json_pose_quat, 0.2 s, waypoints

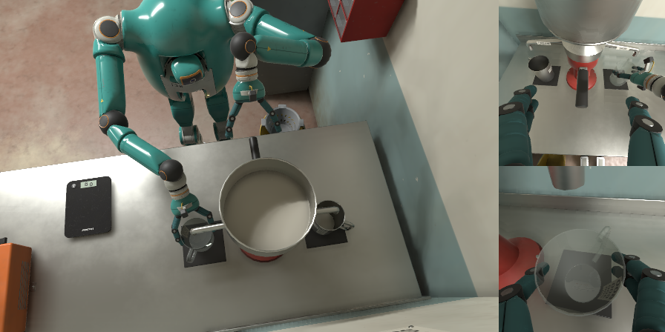R 735 -26 115, 74 16 -65, 21 -98 0, 93, tips 0 -58 146, 12 51 147, -12 53 147. L 502 201 353, 69 0 -72, 1 -100 1, 126, tips 0 75 146, 12 -74 147, -12 -74 147. Camera 964 133 1252, -36 4 -93, 15 99 -1
{"right": {"position": [0.735, -0.026, 0.115], "rotation": [0.045, -0.903, -0.094, -0.417], "gripper": 0.093, "thumb": [0.000, -0.058, 0.146], "index": [0.012, 0.051, 0.147], "middle": [-0.012, 0.053, 0.147]}, "left": {"position": [0.502, 0.201, 0.353], "rotation": [0.001, 0.927, 0.004, 0.374], "gripper": 0.126, "thumb": [0.000, 0.075, 0.146], "index": [0.012, -0.074, 0.147], "middle": [-0.012, -0.074, 0.147]}}

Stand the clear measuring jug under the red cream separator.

{"right": {"position": [0.737, -0.025, 0.112], "rotation": [0.044, -0.903, -0.090, -0.418], "gripper": 0.078, "thumb": [0.000, -0.033, 0.145], "index": [0.012, 0.032, 0.146], "middle": [-0.012, 0.032, 0.146]}}
